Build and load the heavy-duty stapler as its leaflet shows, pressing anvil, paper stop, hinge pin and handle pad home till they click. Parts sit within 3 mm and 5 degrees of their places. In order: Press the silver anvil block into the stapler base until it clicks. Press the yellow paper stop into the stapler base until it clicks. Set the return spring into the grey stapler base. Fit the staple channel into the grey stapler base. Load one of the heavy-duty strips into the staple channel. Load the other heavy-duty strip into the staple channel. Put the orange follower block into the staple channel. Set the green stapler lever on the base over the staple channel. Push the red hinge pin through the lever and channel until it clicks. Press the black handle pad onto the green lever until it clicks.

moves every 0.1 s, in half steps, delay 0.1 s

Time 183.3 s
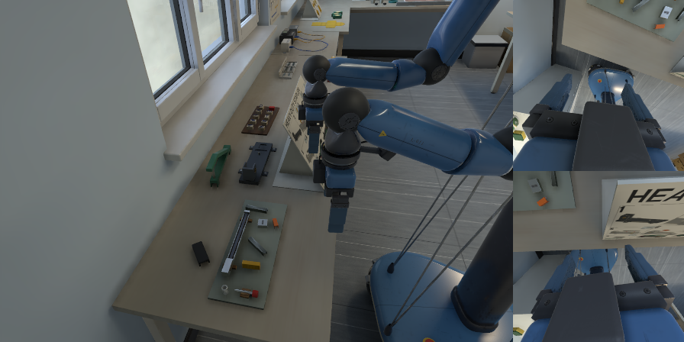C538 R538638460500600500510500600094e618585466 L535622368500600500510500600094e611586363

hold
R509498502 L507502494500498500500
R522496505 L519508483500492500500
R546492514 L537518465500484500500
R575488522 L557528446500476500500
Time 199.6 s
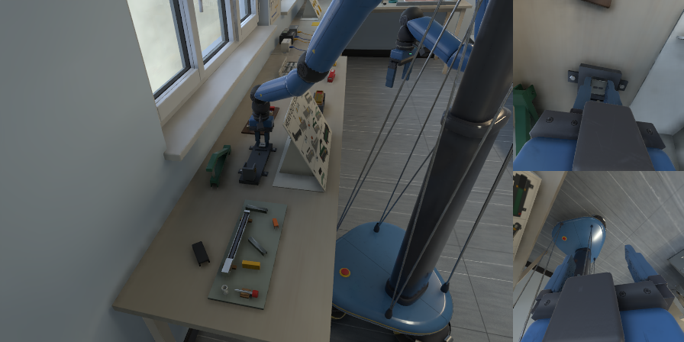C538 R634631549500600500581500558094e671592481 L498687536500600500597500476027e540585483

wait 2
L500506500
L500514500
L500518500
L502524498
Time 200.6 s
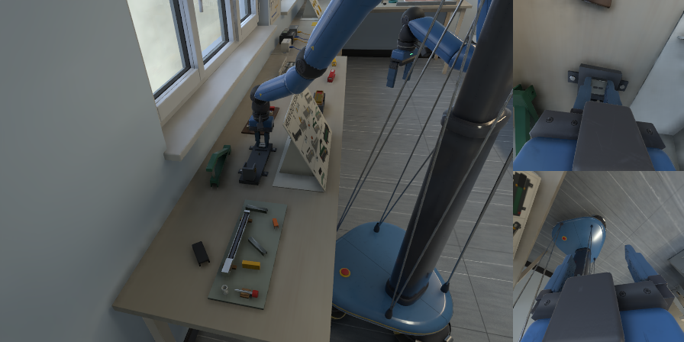C538 R635631549500600500581500558094e671592481 L498688536500600500597500476027e538584485

L502500500
L502494500
hold
L502492500
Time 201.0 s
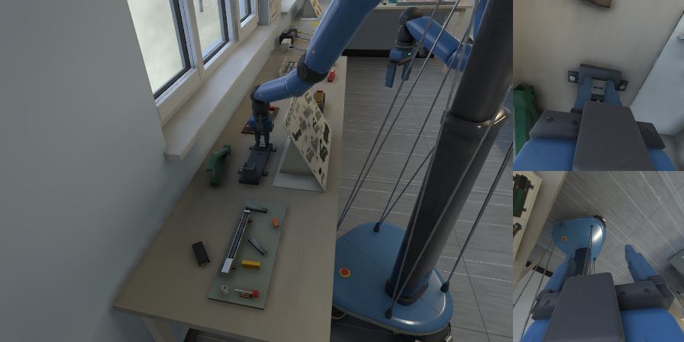C538 R634631550500600500581500558094e671592481 L498688536500600500597500476027e540585483

hold
hold
L502492500500500500510
L502492500500500500509
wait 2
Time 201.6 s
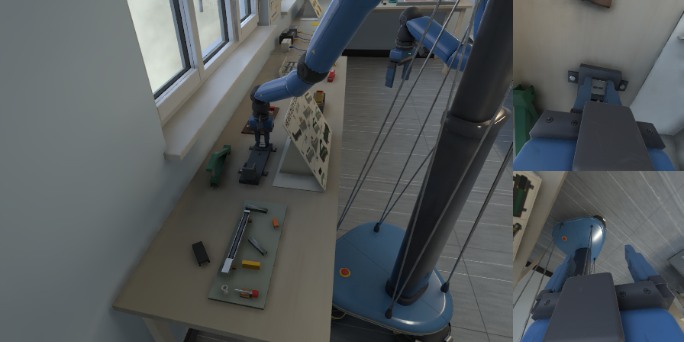C538 R634631550500600500581500558094e671592481 L498687536500600500597500476037e540585482

hold
hold
L498502500
hold
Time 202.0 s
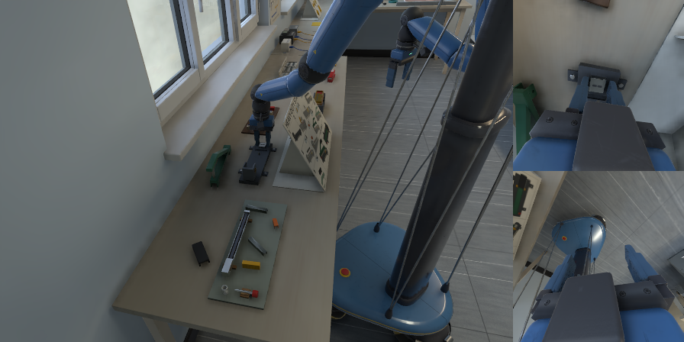C538 R635631549500600500581500558094e671592481 L499687536500600500597500476036e540585482

hold
hold
hold
L500482500
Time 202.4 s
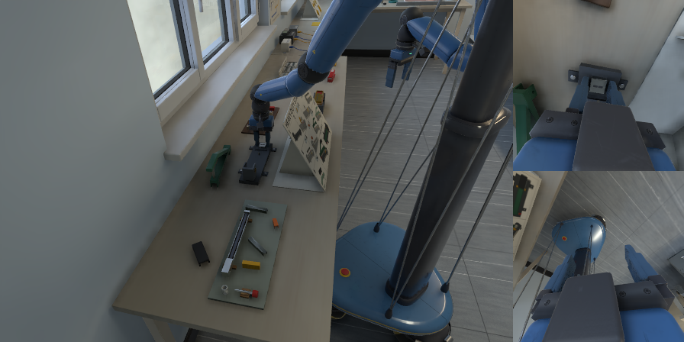C538 R634631549500600500581500558094e671592481 L498687536500600500597500476036e540585482

L499464494500498500500
L498454468500490500500
L497448438500480500500
L496452407500472500500
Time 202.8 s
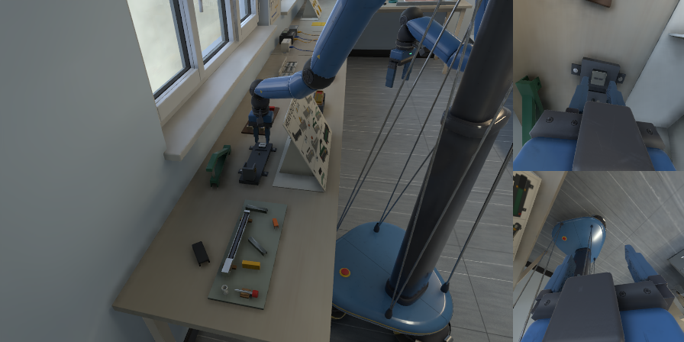C538 R634631550500600500581500558094e671592481 L498679531500600501598500481036e547592471

L493460388498466498490
L493466377498462498500
L493468377500462500500
L493470377500462500500
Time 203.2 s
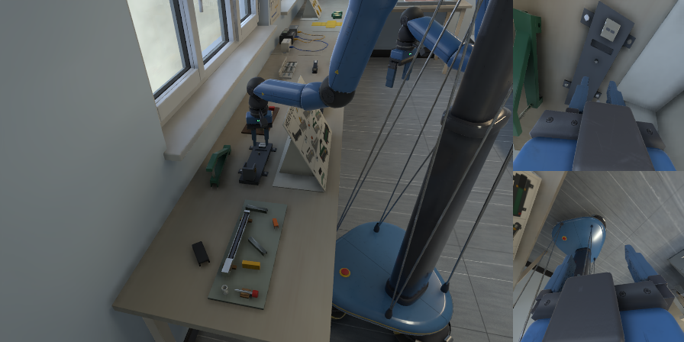C538 R634631549500600500581500558094e671592481 L496669507500600501600500507033e558597454

L491470376498462500500
L493474375498462500500
L492480373498462500500
L492486373498460498500
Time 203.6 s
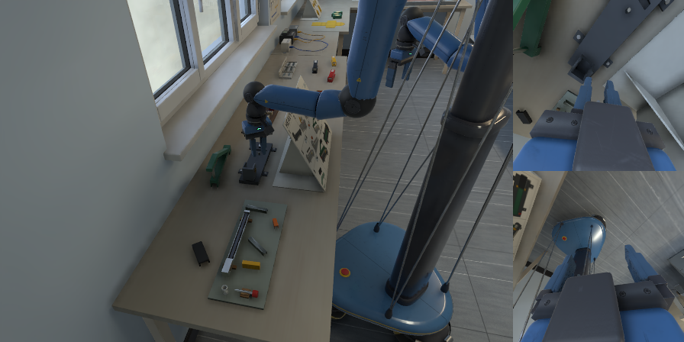C538 R634631549500600500581500558094e671592481 L494663480500600501594500535026e568598446

L492492373498460498500
L492500371498462500500
L492506371496462501500
L492510373496460501500
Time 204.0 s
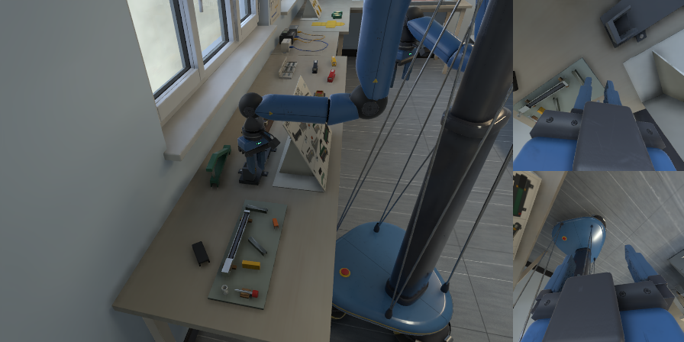C538 R634631549500600500581500558094e671592481 L492662452500600501580499561026e572598446

L492516373498460500500
L492524373498462500500
L493530375498462498500
L491532376498462498500
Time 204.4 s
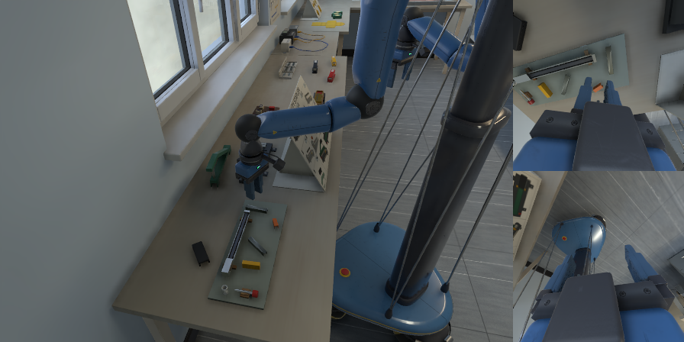C538 R635631549500600500581500558094e671592481 L490666425500600501559500581026e566598445

L491532376498462500500
L493532379498464500500
L494530385498466500500
L495530401498470500500
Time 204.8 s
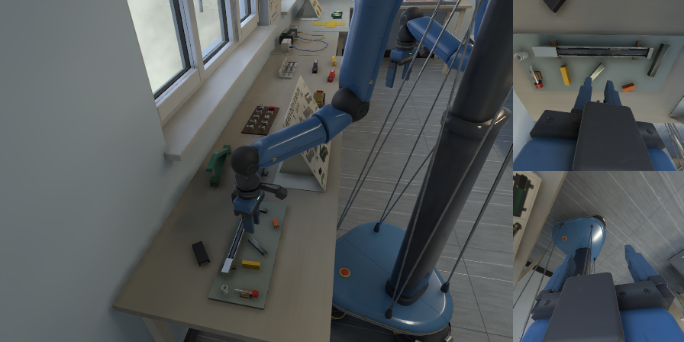C538 R634631549500600500581500558094e671592481 L488673399500600501534499594026e554596437

L497530423498476500500
L498530454498484500500
L499526480
L499518492
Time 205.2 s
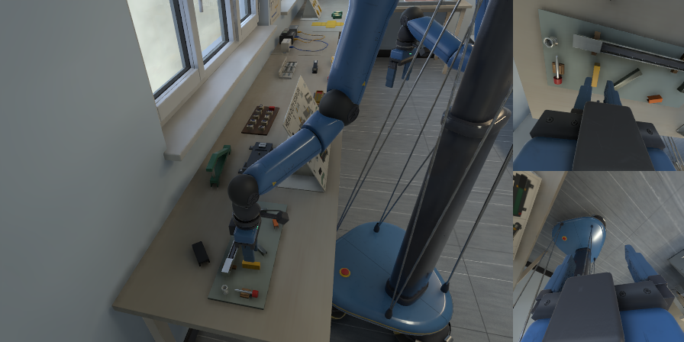C538 R634631549500600500581500558094e671592481 L487680385500600500519500598026e547594430

L500510498
L500504500
hold
hold
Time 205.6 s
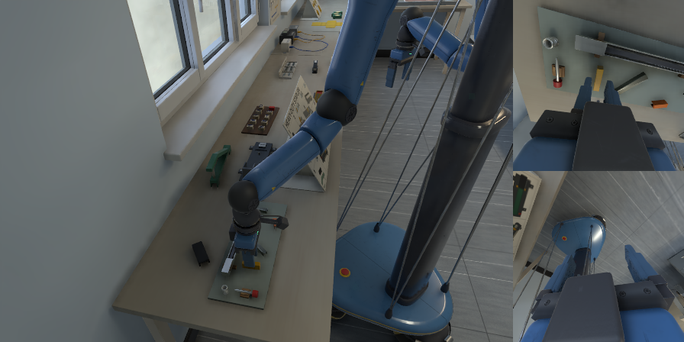C538 R634631549500600500581500558094e671592481 L487682384500600500519500598026e546593430

hold
hold
L500510500500498498500
L500520498
L498520498
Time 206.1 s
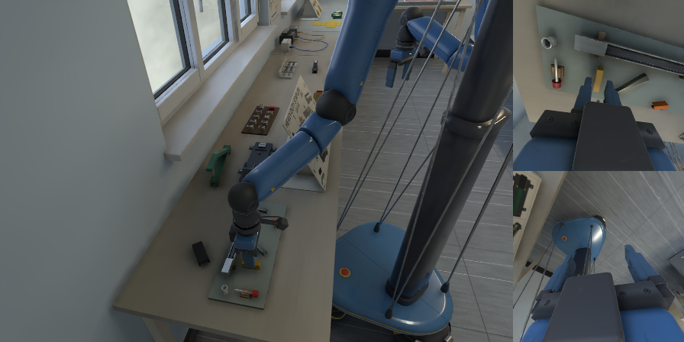C538 R635631549500600500581500558094e671592481 L487684384501600500519500598026e545593429

L500516500
L500508500
L500502500
hold
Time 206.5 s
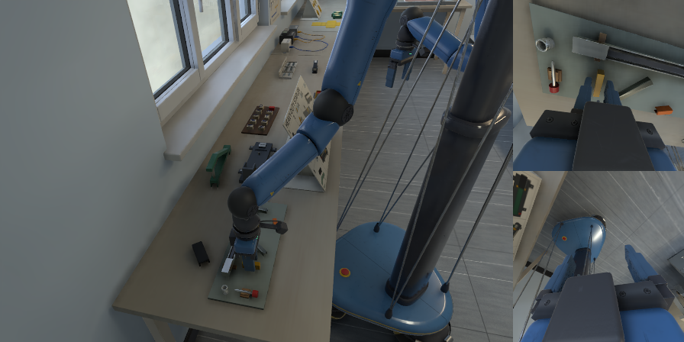C538 R634631549500600500581500558094e671592481 L487686384501600500519500598026e544592428

hold
L500500500500500500474
hold
hold
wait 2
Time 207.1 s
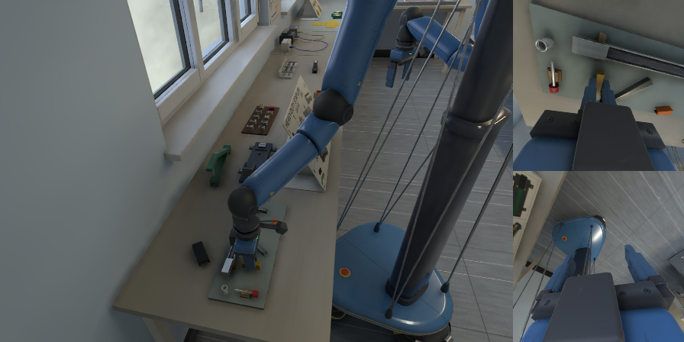C538 R634631549500600500581500558094e671592481 L487687384501600500519500598011e544592428

hold
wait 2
L500482500
L499464506
L493452530
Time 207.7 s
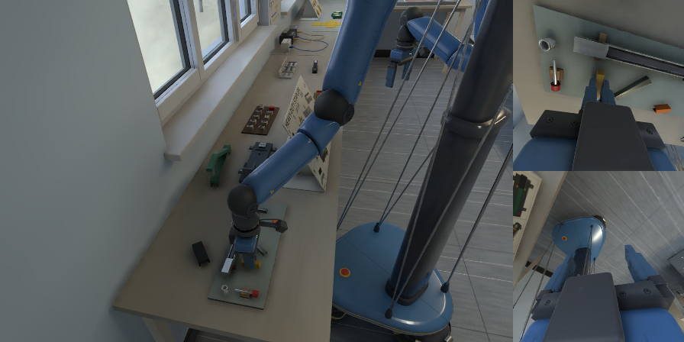C538 R634631549500600500581500558094e671592481 L487683385500600500519500598011e546593429

L486446559
L478452587
L472460608502502500500
L469464617
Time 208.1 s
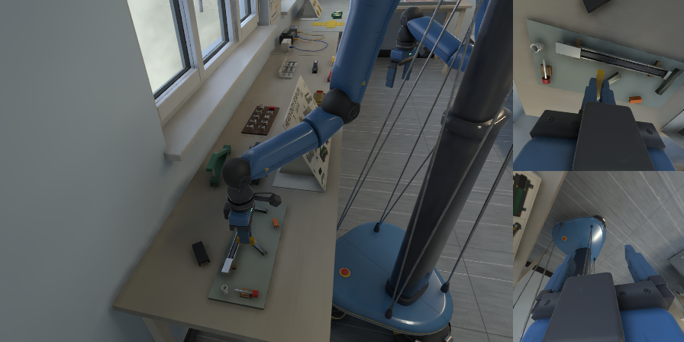C538 R635631549500600500581500558094e671592481 L482672402501600499519501598011e552596438

L469466617
L471466617502502500500
L474468618
L480472621
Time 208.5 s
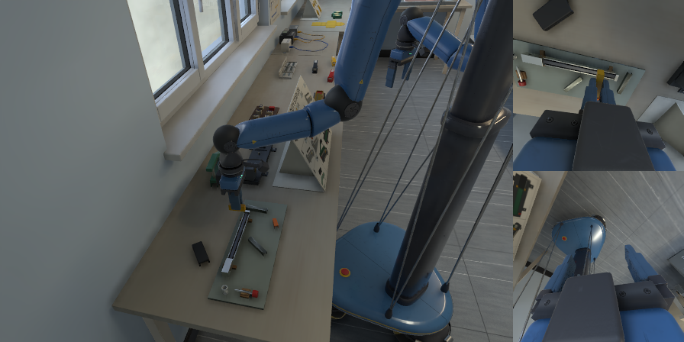C538 R634631549500600500581500558094e671592481 L476664428501600499520501598011e554596443

L485476622
L491484625502502500500
L497490626
L505496625502502500500
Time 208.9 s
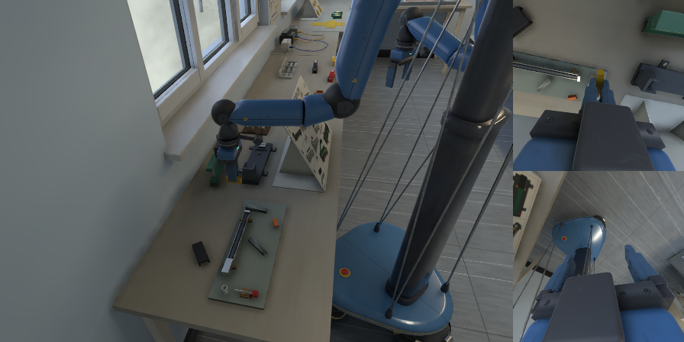C538 R634631549500600500581500558094e671592481 L474660455501600499521500598011e554596448

L513502624
L521512624
L527518623500502500500
L535522620
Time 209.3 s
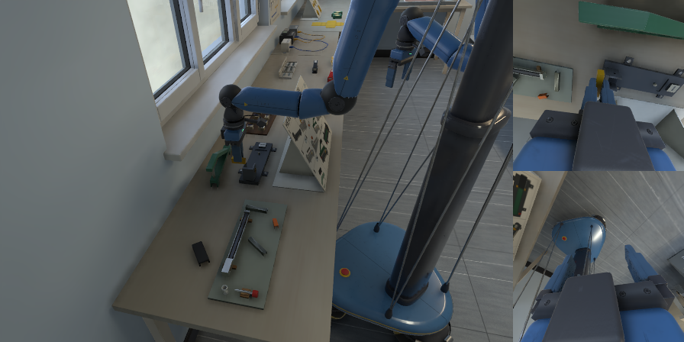C538 R634631549500600500581500558094e671592481 L479662482501600499522501598011e552596453

L538526617502502500500
L542530615
L542532615
L542530613502502500500
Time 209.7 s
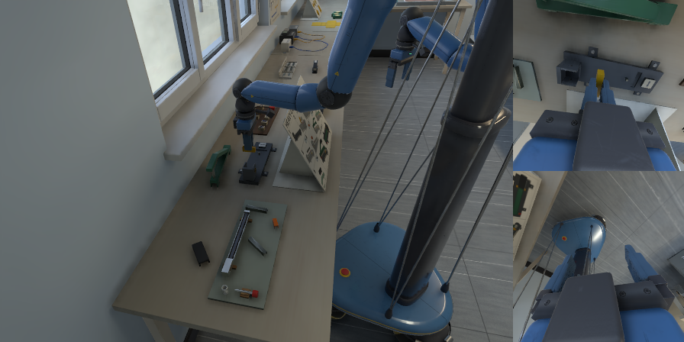C538 R634631549500600500581500558094e671592481 L488669507501600499523501597011e550595460

L538530605
L533536584
L524542559
L514538534
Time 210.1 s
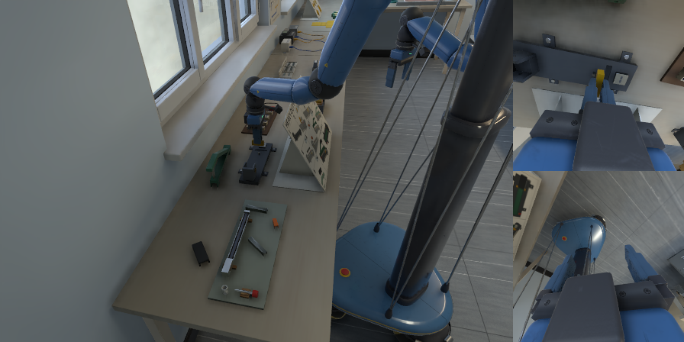C538 R634631550500600500581500558094e671592481 L495677525501600499524501597011e546591470

L505530515
L501520504
L500510500
hold
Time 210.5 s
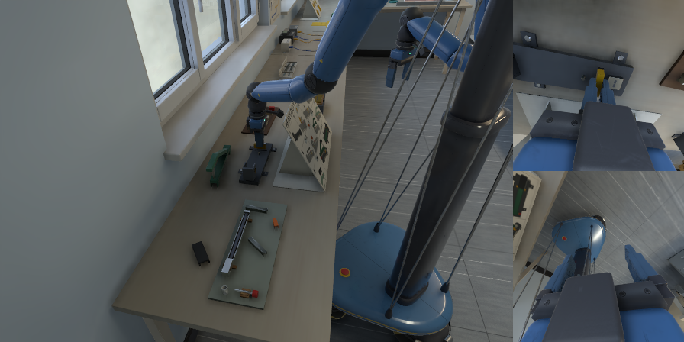C538 R634631549500600500581500558094e671592481 L496682527501600500524500597011e544590473

L502500500
hold
hold
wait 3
L500506500
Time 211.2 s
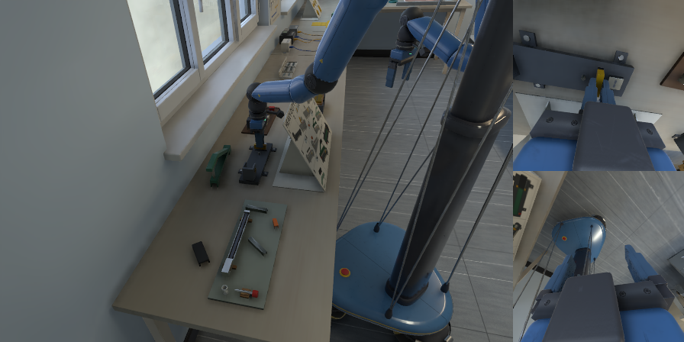C538 R634631549500600500581500558094e671592481 L496682527501600500524500597011e544590473

L502512500
L502514502
L502514502
L500516500
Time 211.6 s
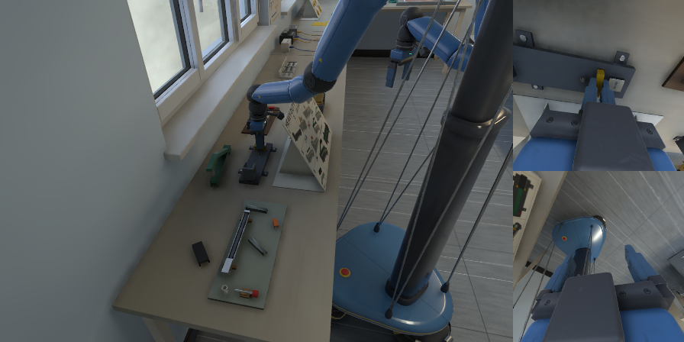C538 R634631549500600500581500558094e671592481 L496684527501600500524500597011e543589475

L500518500
L500524500
L500530498
hold
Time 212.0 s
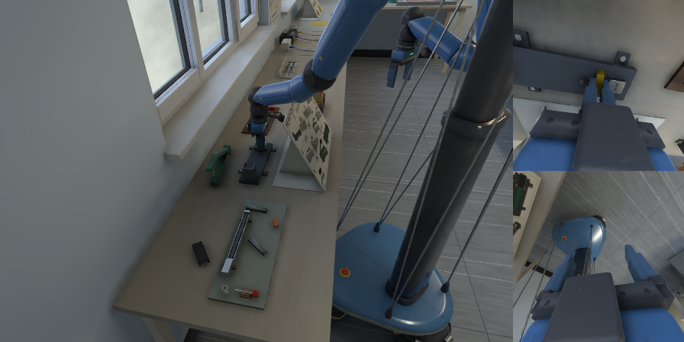C538 R635631549500600500581500558094e671592481 L496686527500600500524500597011e542588476

hold
L500514498
L500506498
L498500500
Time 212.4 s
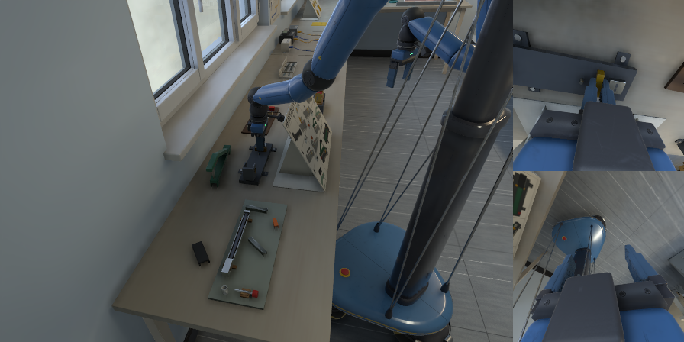C538 R635631549500600500581500558094e671592481 L496686527500600500524500597011e543589475

L498494500
hold
hold
hold
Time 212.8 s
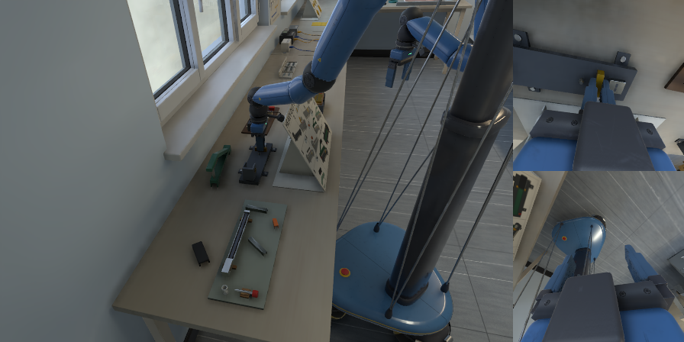C538 R634631550500600500581500558094e671592481 L496686527501600500524500597011e543589475

hold
L498494500500500500510
hold
hold
hold
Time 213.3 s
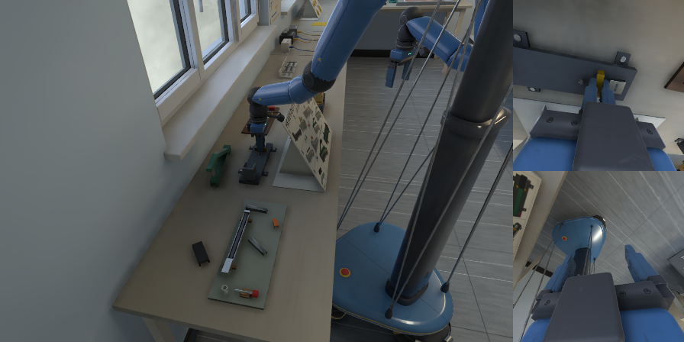C538 R634631550500600500581500558094e671592481 L496686527501600500524500597013e543589475

hold
hold
hold
hold
L499484496
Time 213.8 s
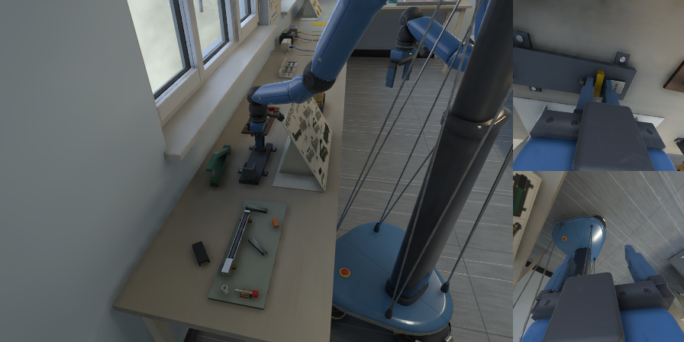C538 R634631549500600500581500558094e671592481 L496685527501600500524500597021e543589474

L498470488
L492468463
L483468434
L474466407
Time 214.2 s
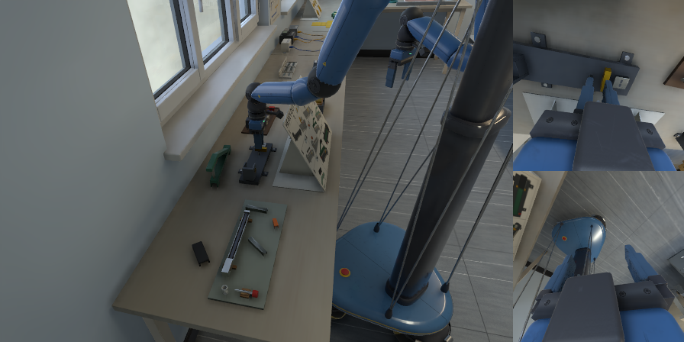C538 R635631550500600500581500558094e671592481 L494678520501600500524500597021e547593467

L469462392498500500509
L468460386
L468460386
L468460388
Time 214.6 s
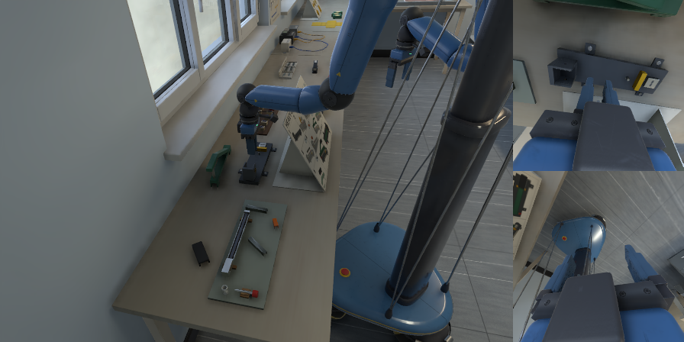C538 R634631549500600500581500558094e671592481 L487669495500600500524500597026e554596455

L468462386
L470464383
L472468383
L473472381
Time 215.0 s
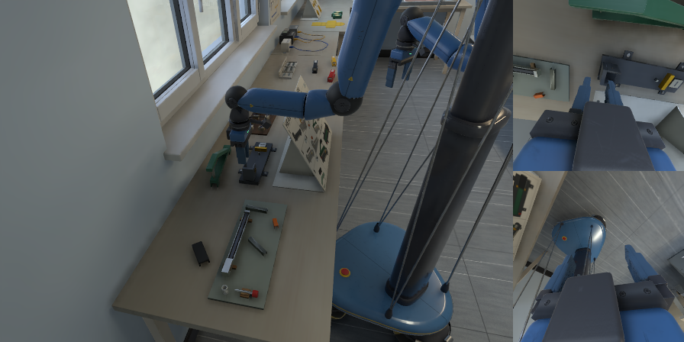C538 R634631549500600500581500558094e671592481 L480661470500600500524500597030e557597449

L475478378498498500500
L477482378
L481486377
L483494375
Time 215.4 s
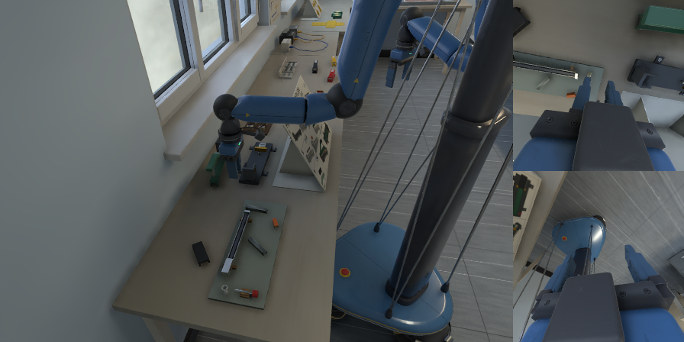C538 R634631549500600500581500558094e671592481 L475657444500600500523500597030e555597446

L484498373
L486504374
L488508374
L493514375
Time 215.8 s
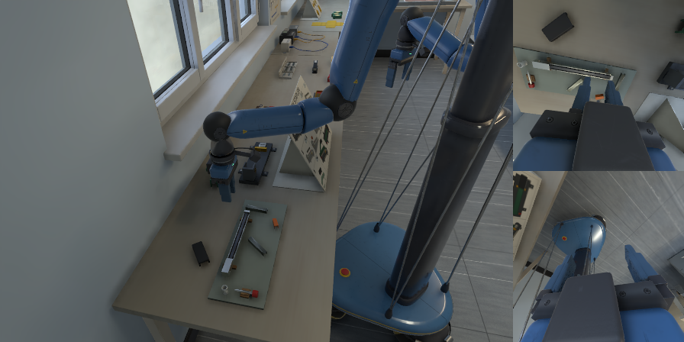C538 R634631549500600500581500558094e671592481 L472658417500600500523500597030e548595440

L495516375
L495518375
L495518375498498500500
L496518381
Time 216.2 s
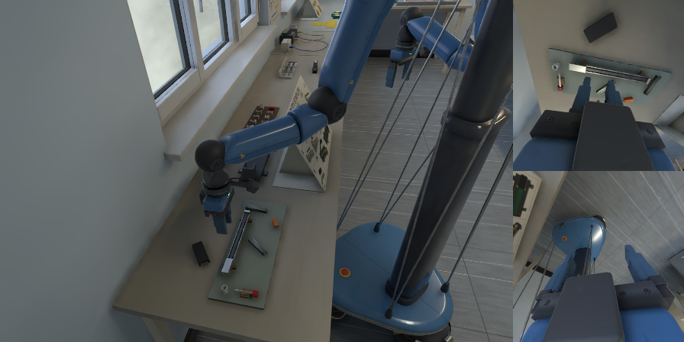C538 R634631549500600500581500558094e671592481 L470662390500600500522500597030e539591429

L497518391
L498514409
L498510429
L498506454
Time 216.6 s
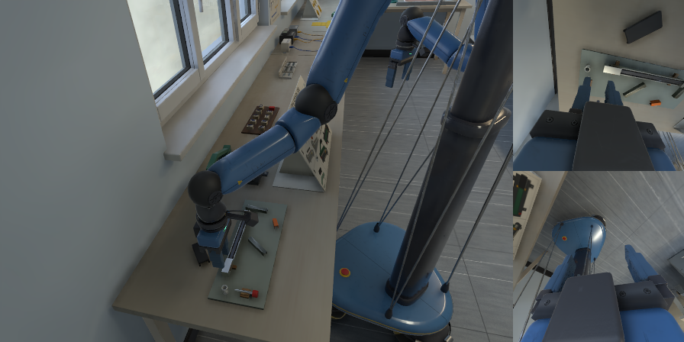C538 R634631549500600500581500558094e671592481 L470665370500600500522500598030e530584417

L499502472
L500500488
hold
hold
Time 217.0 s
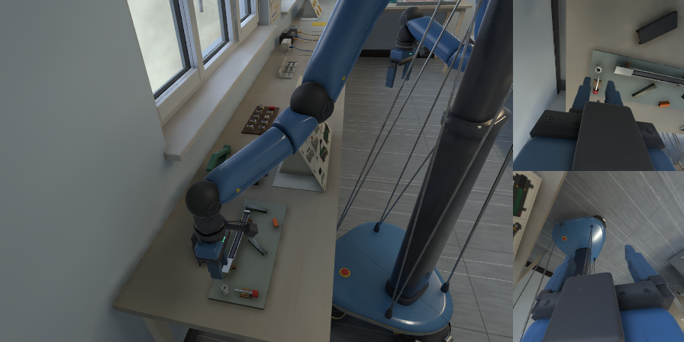C538 R634631549500600500581500558094e671592481 L469666366500600499522501598030e528582414

R500504500 L500504500
R500518500e500518500 L500518500e500518500
R500534500e500536500 L500534498e500536500
R500544500e500544500 L500546500e500544498
R500548500e502542498 L500548500e498540498
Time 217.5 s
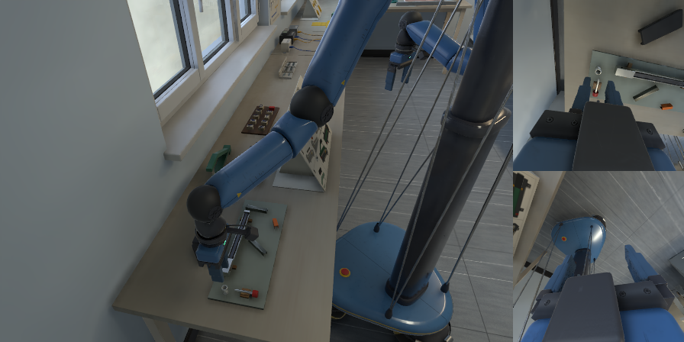C538 R634637549500600500581500558094e671598481 L470671366500600499522501598030e528588414

R500546500e502540498 L500546500e500540498
R500538500e500540500 L500536500e502542500
R500522500e498534502 L500520500e505538503
hold
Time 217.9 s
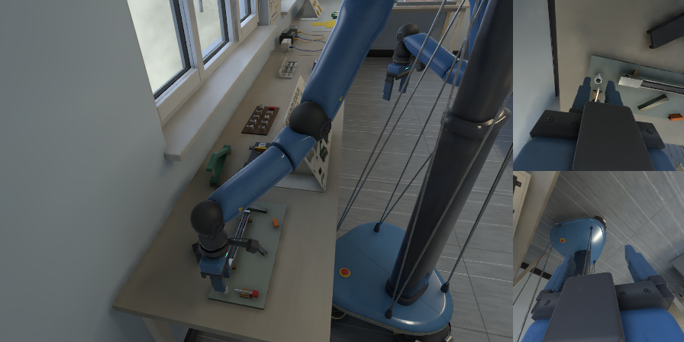C538 R634646549500600500581500558094e671607481 L469680366500600499522501598030e528597414

hold
hold
hold
hold
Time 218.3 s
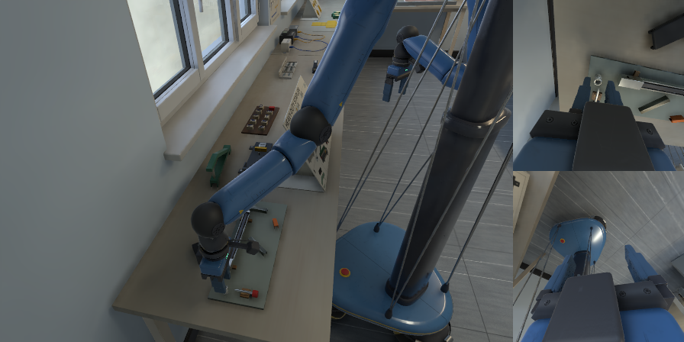C538 R634646549500600500581500558094e671607481 L469681366500600499522501598030e528597414

L502508500
L504516499502500500500
L504524499
L504526499
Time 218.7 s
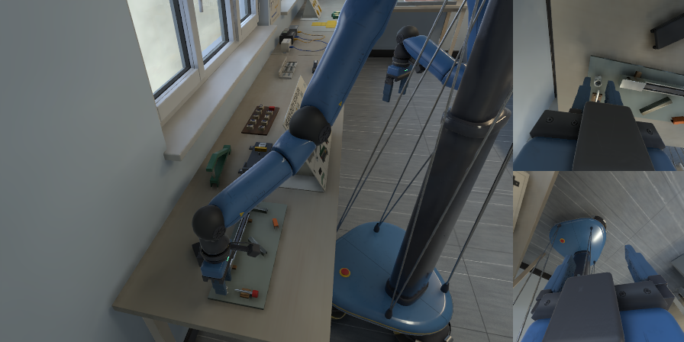C538 R634646549500600500581500558094e671607481 L470684366500600500522500598030e527596413

L500520500
L498512500
L500506500
hold
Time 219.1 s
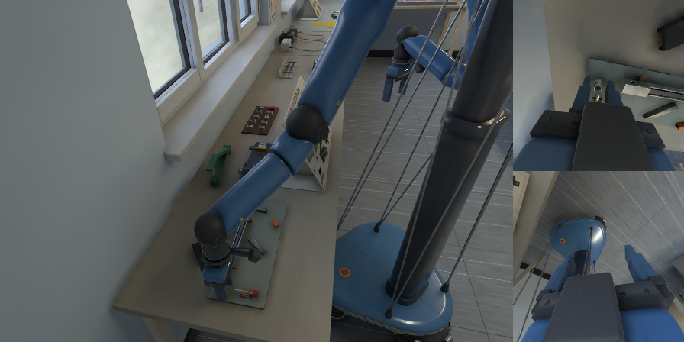C538 R634646549500600500581500558094e671607481 L470687366500600500522500598030e526594411

hold
L500500500500500500481
hold
hold
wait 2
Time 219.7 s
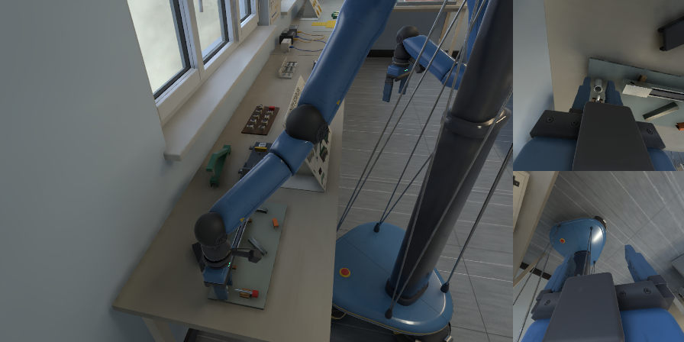C538 R634646549500600500581500558094e671607481 L470687366500600500522500598021e526594411

hold
hold
L500500500500500500495
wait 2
R500494500 L500494500
R500482500e500484500 L500482500e502486502
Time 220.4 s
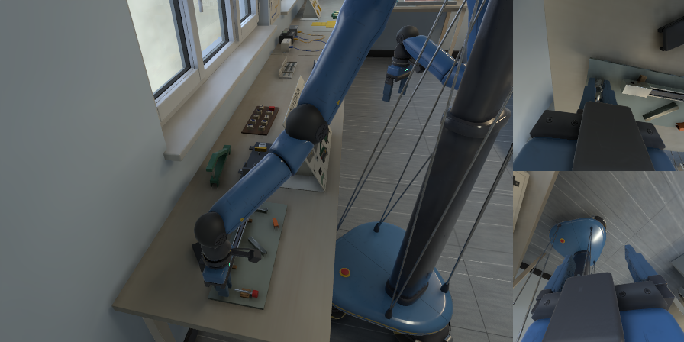C538 R634646549500600500581500558094e671607481 L470687366500600500522500598015e526594411

R500468500e500466500 L500468500e502466500
R502456500e500458500 L500454500e502460502
R502450500e498460502 L502450502e507466505
R500454500e498460502 L502456502e505464503
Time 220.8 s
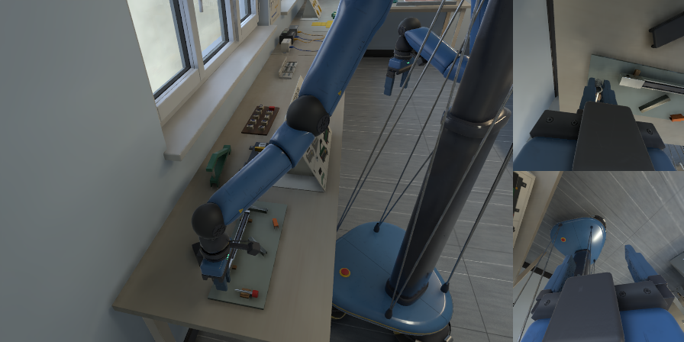C538 R635636549500600500581500558094e671599481 L470678366500600500522500598015e527587412

R500460500e500460500 L500460500e500460500
R500462500e500460500 L500460500e500460498
R500468500e500460498 L500466500e497456496
R500480500e502466498 L500482500e493460493
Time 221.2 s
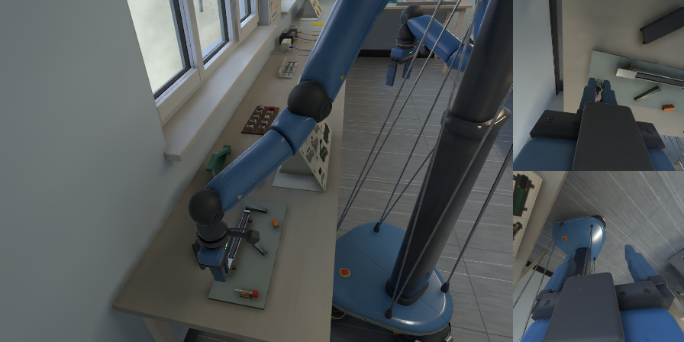C538 R634628549500600500581500558094e671590481 L470669366500600500522500598015e526578412

R500494500 Le495480495
hold
L500498500
hold
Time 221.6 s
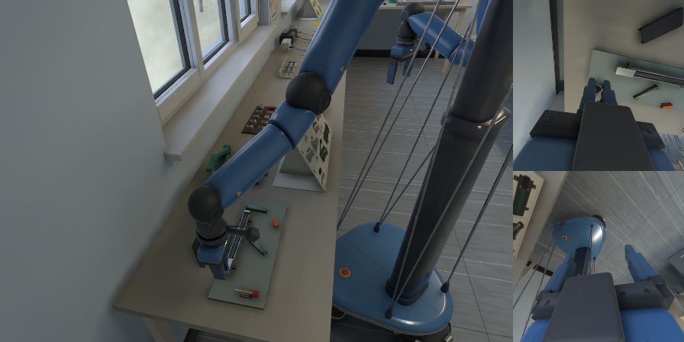C538 R634628549500600500581500558094e671588481 L470669366500600500522500598015e526576411

hold
L501494516
L500490536
L501486567
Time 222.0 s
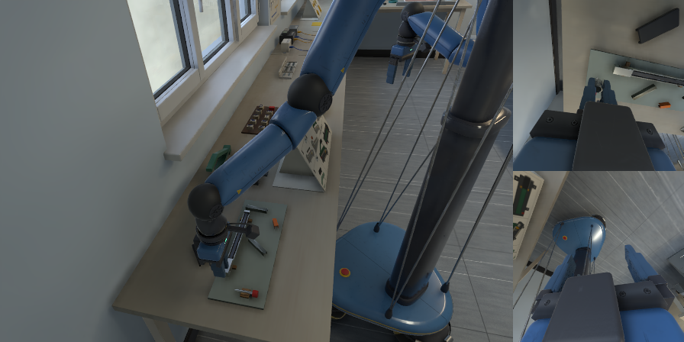C538 R634627549500600500581500558094e671588481 L470668369500600500522500598015e528579415

L502480595
L503476611
L502474617
L502476619
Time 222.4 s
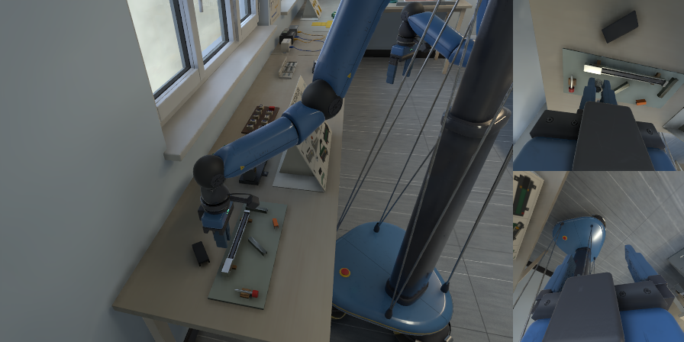C538 R634627549500600500581500558094e671588481 L471662392500600499522501598015e539588430

L502478619
L505480621
L505482621
L507486623502502502500
